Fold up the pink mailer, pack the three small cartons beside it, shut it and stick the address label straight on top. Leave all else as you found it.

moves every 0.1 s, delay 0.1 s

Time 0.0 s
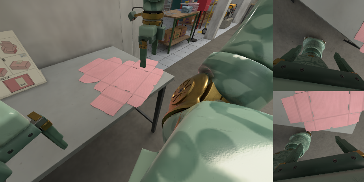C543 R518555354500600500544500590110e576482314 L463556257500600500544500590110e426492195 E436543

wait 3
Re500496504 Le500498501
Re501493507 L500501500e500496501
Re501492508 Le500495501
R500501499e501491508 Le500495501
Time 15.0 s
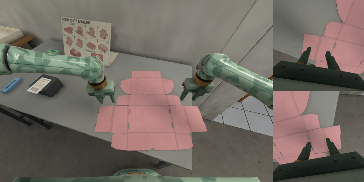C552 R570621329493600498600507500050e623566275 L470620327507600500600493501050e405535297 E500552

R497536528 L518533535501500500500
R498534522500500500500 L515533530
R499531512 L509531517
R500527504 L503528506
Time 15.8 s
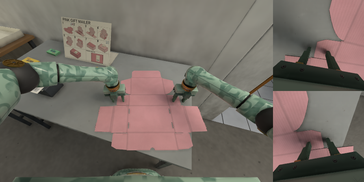C552 R569645340493600498600507501050e609578280 L478643342507600500600493501050e423554303 E500552

R500506500 L500505500
hold
hold
R495504499 L506503499
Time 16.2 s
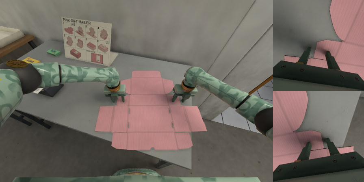C551 R569645341494600499600506501050e609579281 L478643343505600501600495501050e425555304 E500552

R491502499 L511502499500499498500
R488502499 L512501499
R488502500 L511502499
L506502500500500499500
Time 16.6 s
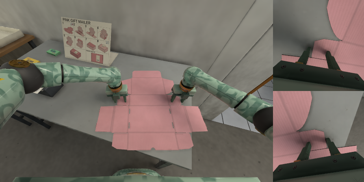C552 R567645341495600499600505500052e608579281 L481643342506600501600494501052e426555304 E500552

hold
hold
R492501501 L498501502
R486501504 L492501504
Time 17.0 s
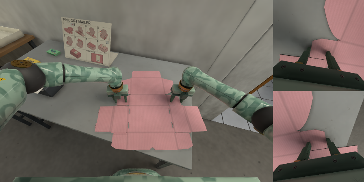C552 R566645341494600499600506500052e607579282 L482643342505600501600495501051e427555305 E500552

R474501508 L481501508
R464501511 L470501512
R460501513 L466501514
R461501512 L467501512e484498495
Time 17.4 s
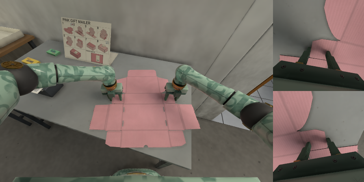C552 R556645344494600499600506500053e601580286 L472643346506600501600494502050e422555303 E500552

R468502509 L475501509
R478502506 L484501507
R486502503 L493502503
hold
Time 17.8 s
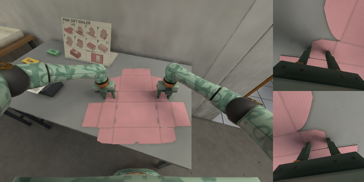C551 R547646348495600499600505500053e591580291 L462643350506600501600494502050e417555301 E500552

L499502501
hold
R494501501 L500501501
R495496500 L501496499
R496491499501499503496 L503490498
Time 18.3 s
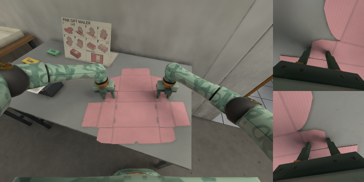C552 R546645348495600499600505500052e591580291 L462643349506600501600494502051e417555301 E500552

R497486499 L506485497500500499497
R495483499 L508484497
R492482499 L510483499
R489483499499500501497 L512483500500500499497
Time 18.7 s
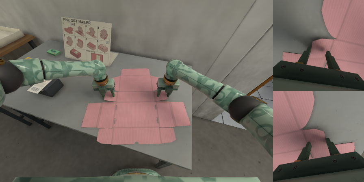C552 R546640348494600500600506501050e593578291 L463637349506600501600494502050e415551301 E500552

R485482499 L516482499
R481482499500499502497 L519482499500500498497
R476484499 L524484499
R472487499500500502497 L528487500500500498497
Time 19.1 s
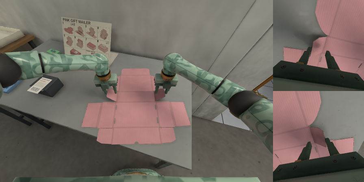C552 R540631348494600499600506501048e592575294 L469628349505600501600495502048e417547303 E500552

R468491499500500503500 L532492500500500497500
R467498499500500504500 L533498500500500496500
R467506499499500507500 L532506500500501493500
R471515499499500510500 L529514500500501490500
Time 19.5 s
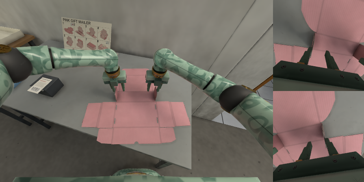C551 R527627348491600500600509501045e585573298 L482624349509600501600491502045e424545306 E500552

R479525499499500511500 L521525500500500489500
R490533499499500510500 L511533500499500490500e501525497
R495527500500500508500 L506527501500500492500
R501521499501500505500 L500521499501500496500
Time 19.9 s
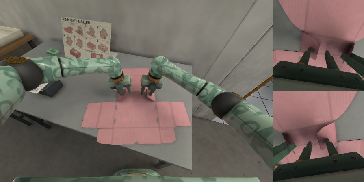C552 R519636347477597498597523501045e580578294 L490634349523597500597477501045e427552304 E500552

R502516499 L497516498
R502512500 L498512499500500499500
R501509500 L499509500
R503506500 L497505500
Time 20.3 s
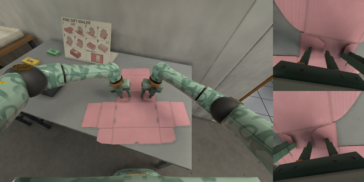C551 R520642347474597500596526501044e580582293 L489640349526597501597474501044e427558304 E500552

R510493500499500500500 L490493500
R520478500 L481478499
R528466500500500498500 L473466499500500502500
R534464498500500496504 L468464497500500504504
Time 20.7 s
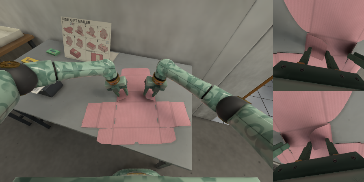C552 R525636347474597499596526501046e585581292 L484633349525597501597474501046e422555302 E500552

R528462493500500494500 L474462492500500506500
R518462485500500492500 L484462484499500507500
R517479467499500493500 L485479466499500507500e480474492
R519498449499500495500 L482499448500500505500e474484487
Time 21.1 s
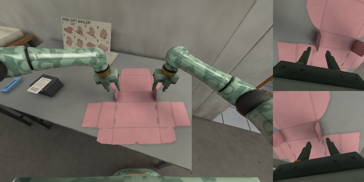C552 R536620342483599500598517501050e596572292 L474618343517599502599483501050e411543300 E500552

R521508440499500496500 L481508440499500504500
R521510439499499495500e534505471 L481510439499500504500
R521511440499499495500e530504470 L481511439499500504500
R520513441499500496500e528502470 L482513440499500504500
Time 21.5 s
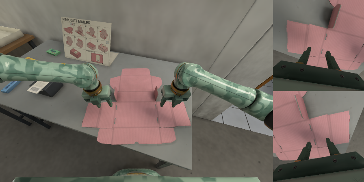C552 R545624317489599500599511502050e612573282 L465622318510599502599490501050e399538293 E500552

R515523445499500497500e521507470 L488523445499500503500
R509533453e513514471 L494533453499500502500
R503536471 L497535471
R501532488 L499532488
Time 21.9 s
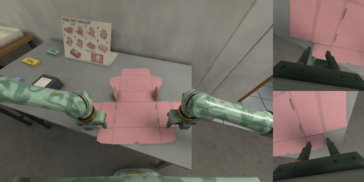C552 R550635295492600499600508501050e621577269 L461634296506600502600494502050e393544289 E500552

R500523496 L500524497
R499513498 L501514499
R499508499 L502507499
R497505499 L502505500
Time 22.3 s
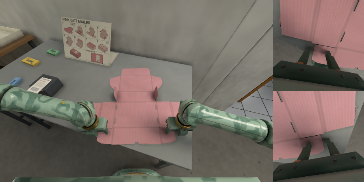C552 R550644293493600499600507502050e620582264 L461643295506600501600494502050e395552289 E500552

R495502500 L504503500
R493502500 L507503500
R491502500 L509502500
R492502500 L509502501
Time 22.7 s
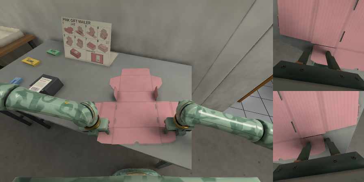C552 R549645293494600499600506501052e619583265 L462643295505600501600495502051e397552290 E500552

R494502500
hold
hold
R497496500 L503496499
R497490500499499502497 L504490498500499498500
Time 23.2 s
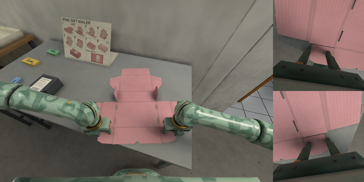C552 R548645293494600499600506501052e617584266 L463643295505600501600495502051e398553291 E500552

R496485499 L505486498500499498497
R494484499500500501497 L505484498500500499500
R492484499 L508483499
R489483499500500502497 L510482500500500499497
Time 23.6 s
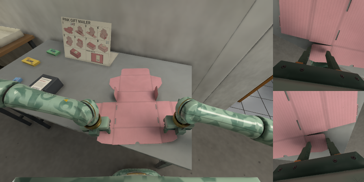C552 R547640293494600498600506502051e618581268 L464638294505600501600495503050e398550291 E500552

R486482499 L514482500
R481482499500499502496 L518482500500500498497
R476483499 L523483500
R472486499500500502496 L527487501500501498496
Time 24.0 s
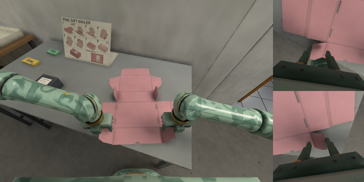C552 R543632293495600498600505502049e615579274 L469630294504600501600495503049e401545295 E500552

R469492499500500504500 L531492501500501497500
R467498499500500505500 L533498501500500495500
R468506499500500507500e481518500 L532506501500500492500
R470514499499499510500 L529514501500500490500
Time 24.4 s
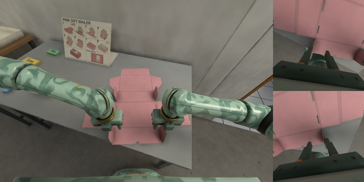C551 R531626293493600499600507501045e606579283 L481624295507600501600493503045e411542301 E500552

R478525500499500512500 L521525500500500489500
R489533500499500511500 L511533500500500489500
R496527500500500508500 L504527501501500491500
R501521499501500505500 L498521499
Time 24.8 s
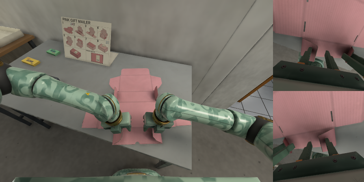C552 R521634292478598497598522502045e602589276 L491633294521598500598479503045e412553299 E500552

R502516499 L497517499501500498500
R502512500 L498512500
R502509500 L498508500
R503505500 L497505500
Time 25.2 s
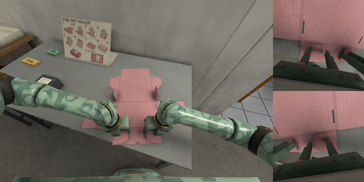C552 R521642293474596498596526502044e604592271 L490640295525597502597475502044e410559297 E500552

R510493500 L490493500
R519477500 L481477499
R527467500500500498500 L474467499500500502500
R534466501500500495504 L467466499500500504504e475467490
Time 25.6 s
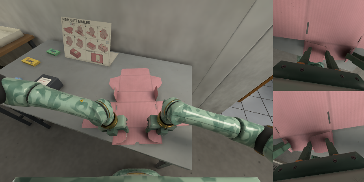C552 R525637292473596498596527502046e608589270 L487635294525597502597475502046e406556295 E500552

R530464503500500494500 L470464502499500506500e482462493
R524463507499500493500 L475462507499500508500e488464495
R532479517499500493500 L468479515499500507500e482478487
R543498526500500495500 L456498523500500505500e475490478
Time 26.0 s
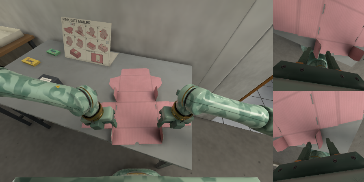C552 R538621294481598498598519502050e617576274 L474619296518598501598482502050e396540291 E500552

R548507529500500496500 L450508527500500505500
R550510530500500496500 L448510528499500505500
R550510531500500495500 L448510528500500504500
R547512530500500496500 L451512528500500504500
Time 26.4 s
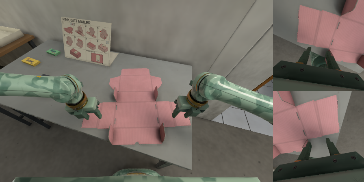C552 R558623307488599498599512502050e626570268 L453621307511599501599489503050e385538281 E500552

R534523528501500497500 L464523526500500504500
R520536524 L479535523
R508537515e488521500 L491537515
R501531506 L498531506
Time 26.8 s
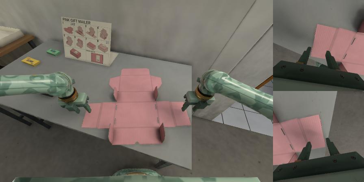C552 R574634319492600498600508502050e626571266 L437631319507600500600493503050e383543278 E500552

R499522500501501499500 L501521501
R498513499 L502513499
R497508500 L502508499
R497505500 L503505500
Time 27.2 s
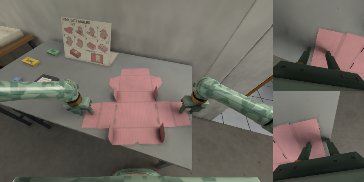C552 R574644321493600498600507502050e623577266 L436642320507600500600493503050e386548281 E500552

R495502499 L504502500
R493502499 L507501500
R491502499 L508501500
R491502499 L507501500
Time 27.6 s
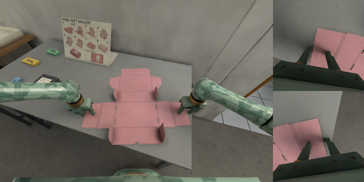C552 R573645321494600499600506502051e622578266 L438643320506600501600494503051e387549282 E500552

R493502499 L505501500
hold
hold
R495496500499499502500 L504496500
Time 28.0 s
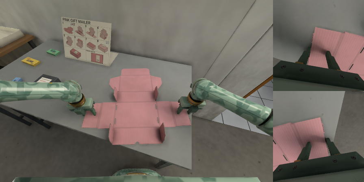C552 R572645321495600499600505502051e621578267 L439643320506600501600494503051e388549283 E500552

R494491501 L505491499
R494487501 L506487499
R493486499 L507485499
R491485499 L509485499
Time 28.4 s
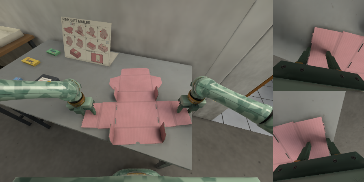C552 R571642321494600498600506502052e621577268 L440640320505600501600495503052e388547282 E500552

R489485499 L510485500
R487485499 L512484500
R485484499 L515483500e504490505
R482485499 L517485500500500498500
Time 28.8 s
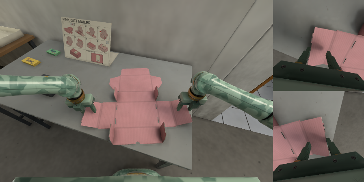C552 R569635321495600498600505502052e622575270 L442633320505600501600495503053e388544283 E500552

R480487499 L519487500
R477490499 L522489500
R475492499500499502496 L524491501500500498495
R473494499 L525494501
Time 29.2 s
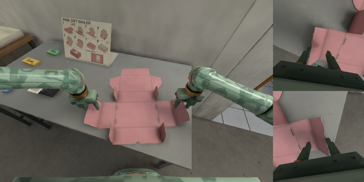C551 R563629321495600498600505502052e619573275 L449626321504600501600496503052e391540287 E500552

R473498499500499503500 L526498501500500497496
R473502499500499506496 L526501501500500494500
R473505499500500508500 L526505501500501492500
R476511499499500509500 L524511501500501491500
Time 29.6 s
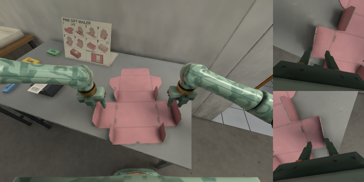C551 R552625321492600499600508503045e614573280 L459623321507600501600493504045e396539292 E500552

R479516499499500509500 L520516501500500491500
R485524499499500509500e494522489 L514523501500500492500
R492530500499500508500 L507530500500500492500
R496523500500500507500 L504523500501500493500
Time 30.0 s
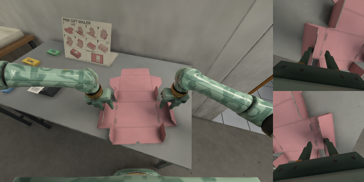C552 R543631320481598498598519502045e611579278 L468629321519598500598481503045e398545293 E500552

R499519498 L500519499501500496500
R500517499 L499518499
R501512500 L499513499
R503495500 L497495500500500501500
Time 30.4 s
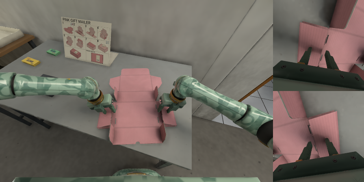C552 R542640320475597498597525502045e610585274 L469638321525597501597475503045e398552291 E500552

R506479500500500498500 L495479500500500502500e496483500
R508467500500500496500 L492467500500500504500
R512462500501500494500 L487462499500500506500
R521465500500500493500 L480465498500500507500
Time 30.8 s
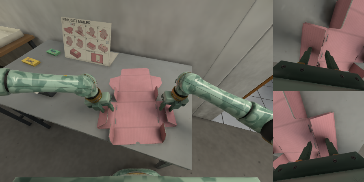C552 R544633320477597498597523502045e612580276 L467631321522598501598478503045e396546291 E500552

R528473500500500493500 L473472498499500507500
R531487501500500493500 L469486499499500507500
R529499501500500494500 L470499499499500507500
R517502500500499496500 L482502499
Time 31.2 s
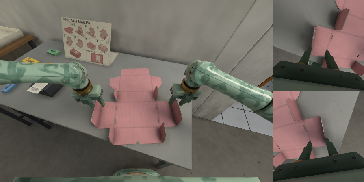C552 R555622321488599499599512502045e619571277 L456619320512599501599488503045e391538287 E500552

R506500500 L494500500
hold
hold
hold
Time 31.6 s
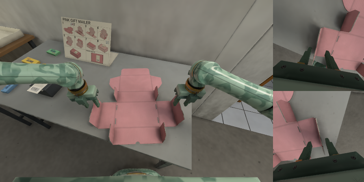C552 R560622321491600499600509503045e620570275 L451620320509600500600491503045e389538285 E500552

hold
R502512500500500500507 L498512499500500500507
R504526500500500500503e497516492 L496526499500500500503
R500533499 L500534500
R495535499500501500492 L505535500501500500492
